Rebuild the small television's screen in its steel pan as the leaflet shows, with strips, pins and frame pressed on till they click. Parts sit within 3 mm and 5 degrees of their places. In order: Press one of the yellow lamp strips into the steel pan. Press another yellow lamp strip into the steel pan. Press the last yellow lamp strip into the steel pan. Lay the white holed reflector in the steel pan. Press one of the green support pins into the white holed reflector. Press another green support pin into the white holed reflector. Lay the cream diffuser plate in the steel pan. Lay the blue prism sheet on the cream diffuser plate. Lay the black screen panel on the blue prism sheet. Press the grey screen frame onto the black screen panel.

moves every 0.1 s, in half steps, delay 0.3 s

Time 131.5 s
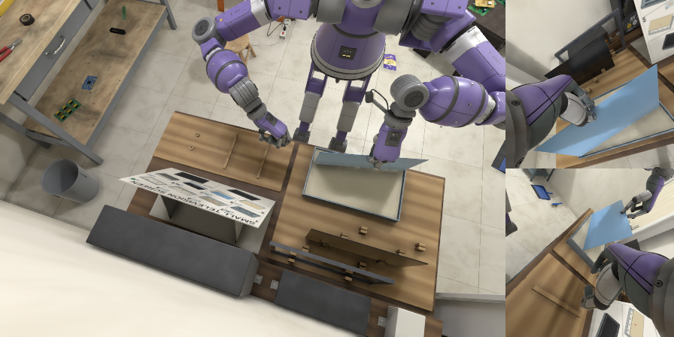C568 R502722363491595470594499467017t517525607i517569608m506543574r490540566e450682447 L575699341502599514521485597000t516459624i524447625m507448624r490457556e653662354

L502500522500512500500
L502500518502510501500
L502502511502506501500
L502504507500504500500
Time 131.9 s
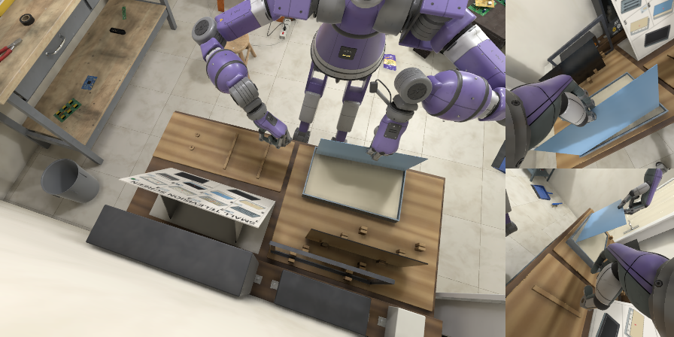C568 R502722363491595470594499467017t517525607i517569608m506543574r490540566e449682447 L576699346504599514532486594000t516459624i524447625m507448624r490457556e656662356

hold
hold
hold
hold
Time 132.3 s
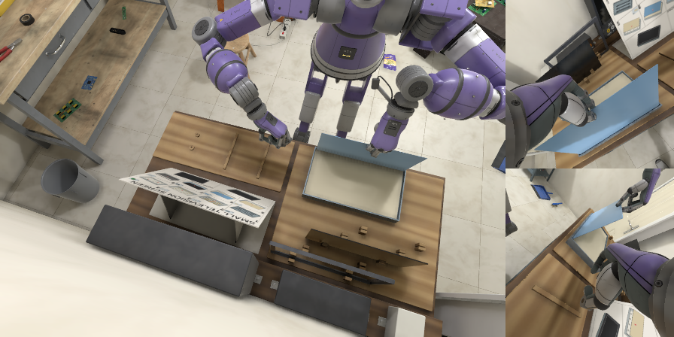C568 R502722363491595470594499467017t517525607i517569608m506543574r490540566e449682447 L576700348504599514536486592000t516459624i524447625m507448624r490457556e657662357

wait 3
L500502496505500498500t501493497i499503499m499504498
L497502490510498495500t501500500i500501500m500501500
L494506481514498497500t500501500i500499500m500499500e488494491
L491508473514500497500
L490514464514500497500i500498500m500499500
L488518457512500496500i500499500
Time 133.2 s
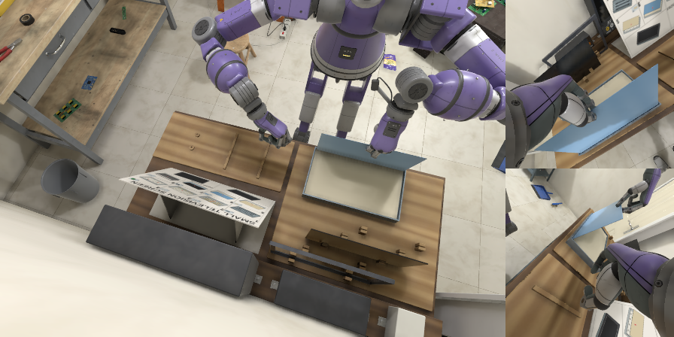C568 R502722363491595470594499467017t517525607i517569608m506543574r490540566e449682447 L576700347506598518535481592000t516460624i524446625m507447625r490457556e656662356

L486526452512500496500t500505500i500494500m500493500r500500501
L484532450512500496500t500504500i500498500m500495500r500501503
L486540452t499509500i500493500m500491500r500501505
L487546455t499504500i500498500m500497500r500502506
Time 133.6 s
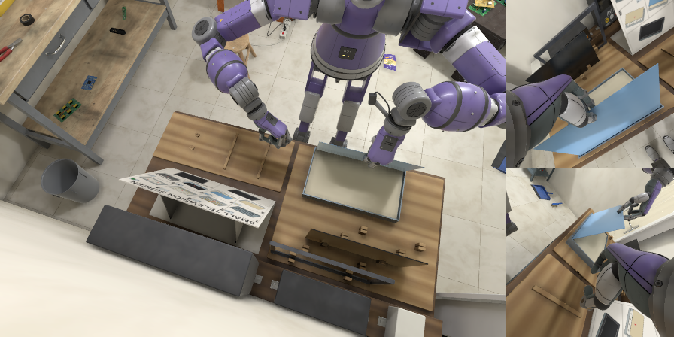C568 R502722363491595470594499467017t517525607i517569608m506543574r490540566e449682447 L573703339509596528534470589000t516461624i524445625m507446625r490457556e651663353

L487550459t500508500i500493500m500493500r500501505
L489556460t500503500i500497500m500498500r500501504
L491558467t500508500i500492500m500493500r500501503
L493558472t500503500i500497500m500498500
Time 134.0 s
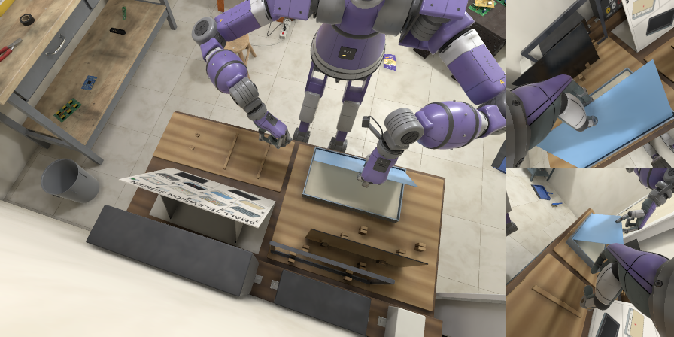C568 R502722362491595470594499467017t517525607i517569608m506543574r490540566e449682447 L570712330510594533533466588015t515468624i524439625m507438625r490459562e647667352

L493554478t500508500i500493500m500493500e489516500
L494552483t500506500i500494500m499494500
L497546486
L497538490500500500500
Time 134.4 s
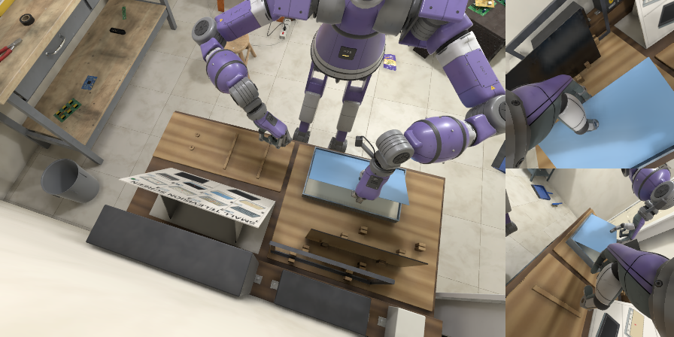C568 R502722362491595470594499467017t517525607i517569608m506543574r490540566e449682447 L569722323510594533533466588027t515474624i524432625m507432625r490460565e644671352

L498526493
L498518495
L498508493
L498500489
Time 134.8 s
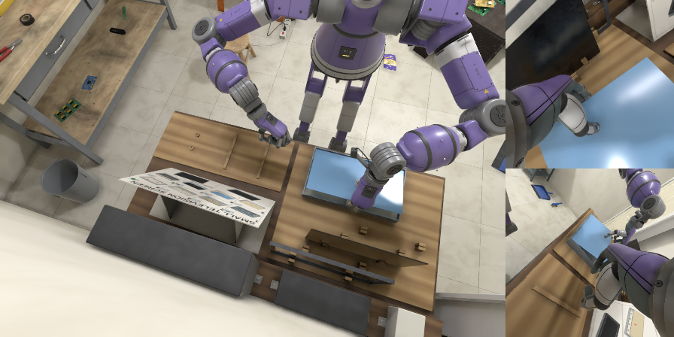C568 R502722362491595470594499467017t517525607i517569608m506543574r490540566e449682447 L568733320511594533533465588039t515480624i524426625m506426625r490460566e642675352

L495498485
L495498485
L494498487
L496498488
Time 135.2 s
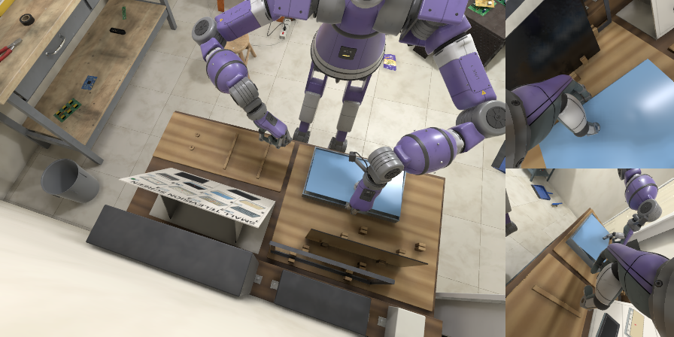C568 R502722363491595470594499467017t517525607i517569608m506543574r490540566e449682447 L567734318510594533533466588039t515480624i524426625m506426625r490460566e641676351

L498500493
hold
hold
hold
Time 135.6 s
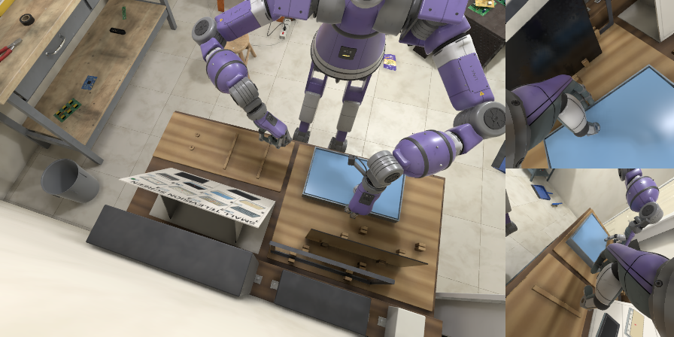C568 R502722363491595470594499467017t517525607i517569608m506543574r490540566e449682447 L566734316510594533533466588039t515480624i524426625m506426625r490460566e639676351

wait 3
L500488500497500501500
L501474503492500504500
L502450505483500505500
L506430507476498506500t500498500i500503500m500502500
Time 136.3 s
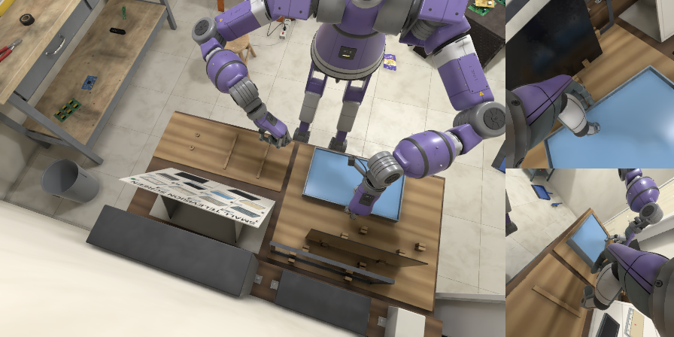C568 R502722363491595470594499467017t517525607i517569608m506543574r490540566e449682447 L566734316510594533533466588039t515480624i524426625m506426625r490460566e639676351

L508416496471498510500t500492500i500508500m500507500e536466507
L509414482468498512500t500489500i500512500m500511500
L509412469464498510500t500493500i500507500m500507500
L509420463466496511500i500502500m500501500
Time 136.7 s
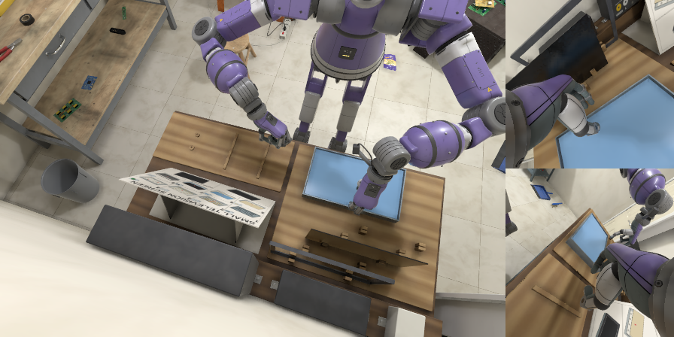C568 R502722362491595470594499467017t517525607i517569608m506543574r490540566e449682447 L567722316506598520534479592037t515479624i524427625m506427625r490460566e644673352

L508424450466496511500t500501501i500502500m500501501
L504434437466498511500t500498500i500503500m500503500
L497450422467498509500t500499500i500502500m500501500
L493464410471498510500t501491498i499505499m500504499r500500499e490496492
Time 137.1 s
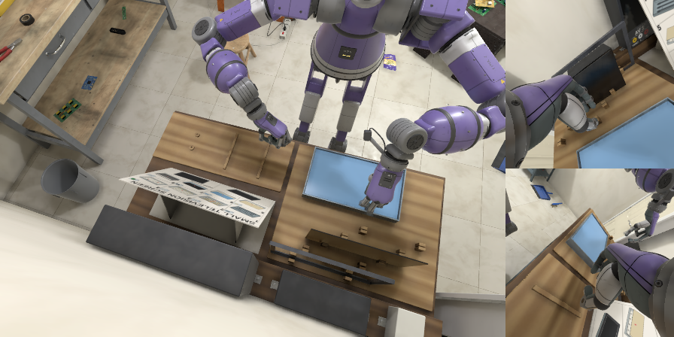C568 R502722363491595470594499467017t517525607i517569608m506543574r490540566e450682447 L568703306497600492532509594020t515471624i524436625m506435625r490460566e651666354

L489480413476500508500t500499500i500501500m501500500r500500501
L490488422481500506500t500494499i499503499m500503499r500500499
L491494443486498503500t499502501i500498500m500500501r500500501
L494498464490498503500
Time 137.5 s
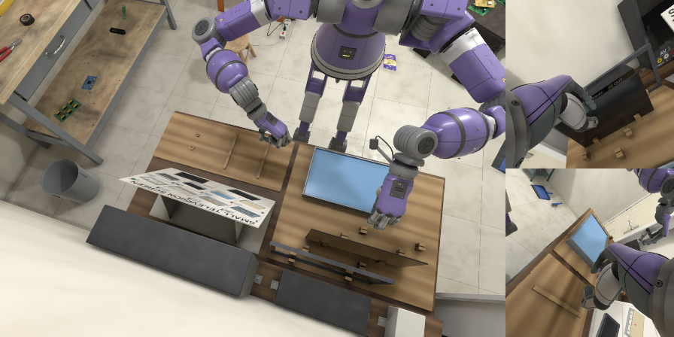C568 R502722363491595470594499467017t517525607i517569608m506543574r490540566e449682447 L567694288490595471530530590011t516466623i523441625m506438625r490460565e649665352

L497500484
Lt500501500
hold
hold
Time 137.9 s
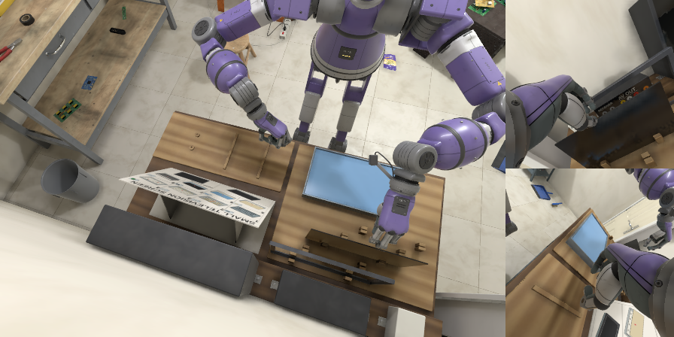C568 R502722362491595470594499467017t517525607i517569608m506543574r490540566e449682447 L566693280489593465529537588013t515467624i523439625m506438626r490460566e646666351

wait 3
L499502497503500499500
L498506495507500498500
L493512489515500495500
L493516485522500493500
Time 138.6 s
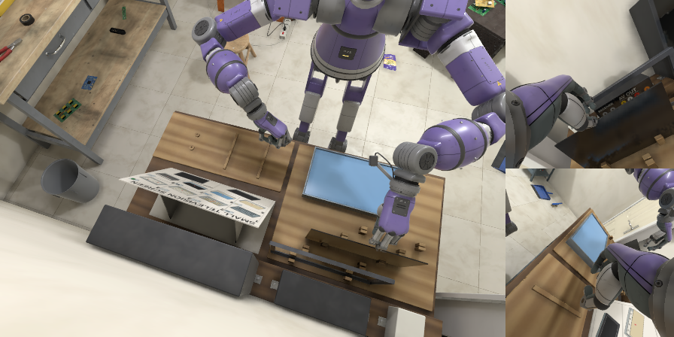C568 R502722363491595470594499467017t517525607i517569608m506543574r490540566e449682447 L566693279489593465529537588014t515468624i523439625m506438626r490460566e646666351

L490520481526500493500
L491522479526500493500
L491522484522500493500
L495522492515500495500
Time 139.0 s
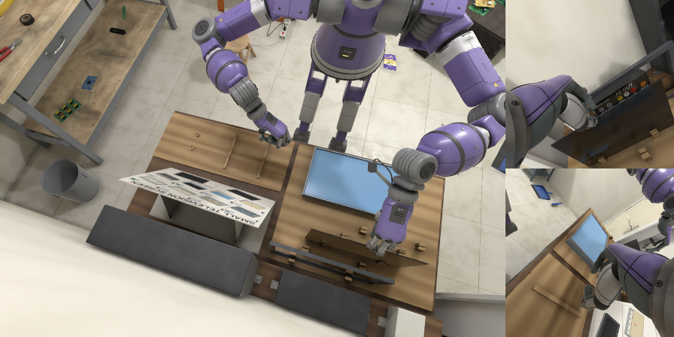C568 R502722363491595470594499467017t517525607i517569608m506543574r490540566e449682447 L564697277493597479530523593014t515468624i523439625m506438626r490460566e640665348

L499522497
L501522498e497502501
L501522498
L501518498
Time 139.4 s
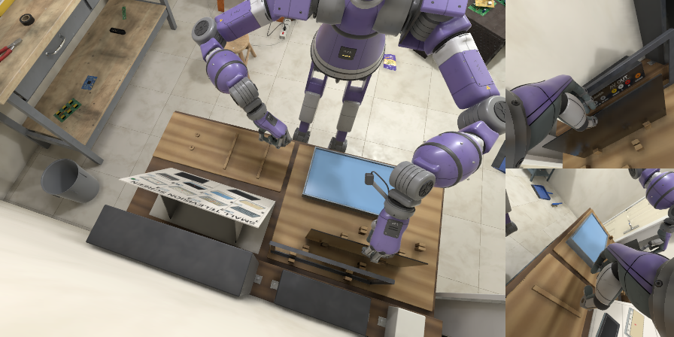C568 R502722362491595470594499467017t517525607i517569608m506543574r490540566e449682447 L563701275496599490531511595014t515468624i523439625m506438626r490460566e635664346

L500516500
hold
hold
Lt500498500i500502500m500504499
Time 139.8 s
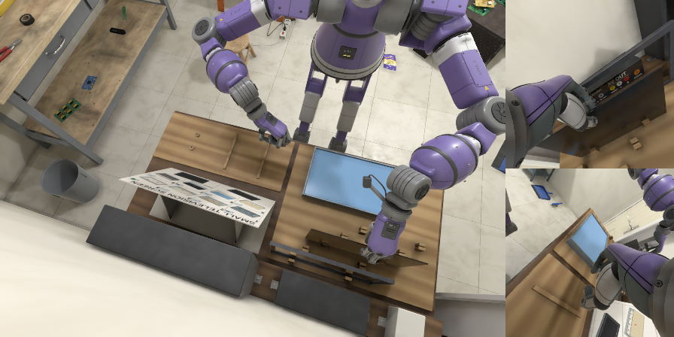C568 R502722363491595470594499467017t517525607i517569608m506543574r490540566e450682447 L563706275497599490531511595014t515468624i523439625m506438626r490460566e634665346

Lt500496500i500504500m500506499
Lt500496500
Lt500496500i500504500m500504500
Lt500496500i500504500m500504500
Lt500496500i500504500m500504500
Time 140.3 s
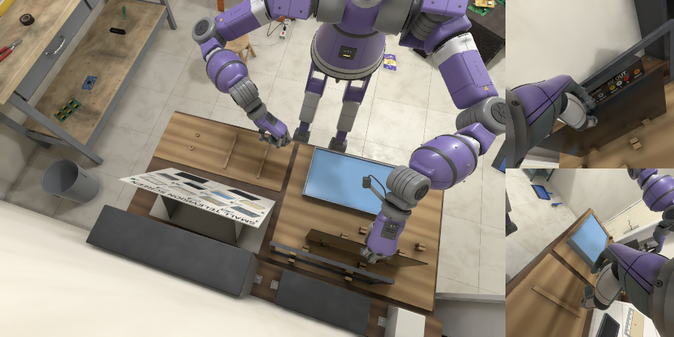C568 R502722363491595470594499467017t517525607i517569608m506543574r490540566e450682447 L563706275496599490531511595008t515465624i523441625m506443625r490460566e634666347

Lt500496500i500504500m500504500
Lt500501500i500505500m500499500
Lt501494498i500502499m500503498r500500499
Lt501486495i499504498m500506497r500500497
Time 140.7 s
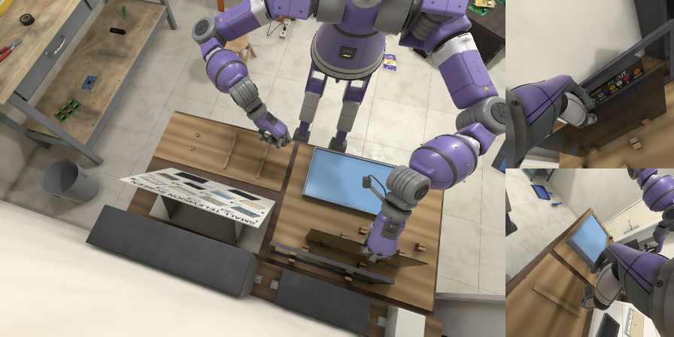C568 R502722363491595470594499467017t517525607i517569608m506543574r490540566e450682447 L563705275496599490531511595001t515462625i524446625m506446626r490460566e634665347

Lt502481493i498505497m499508496
Li498506497r500500497
Li498508497m499509496r500500497
Lr500500497
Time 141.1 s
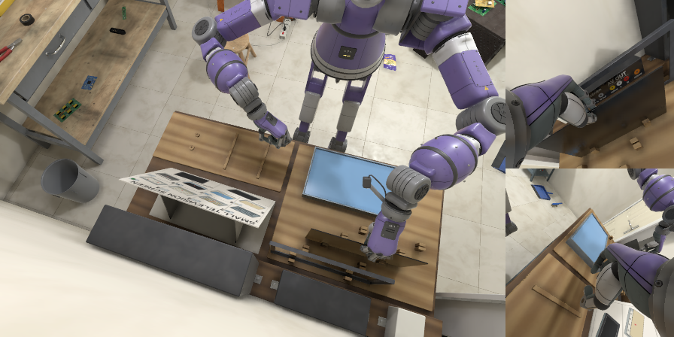C568 R502722363491595470594499467017t517525607i517569608m506543574r490540566e450682447 L563706275497599490531511595000t515460624i524447625m507447625r490460564e634666347

Lr500500497
L500494500
L500486500r500499497
L500476500
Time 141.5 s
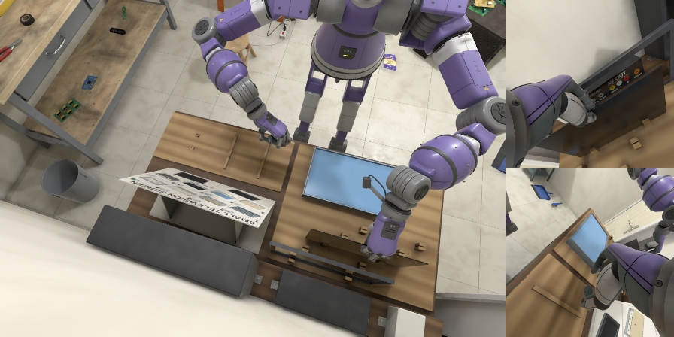C568 R502722363491595470594499467017t517525607i517569608m506543574r490540566e450682447 L563706275497599490531511595000t515460624i523447625m506447625r490460560e634666347

L500468500
L500458500r500499499
L499448502
L503444516503498499500
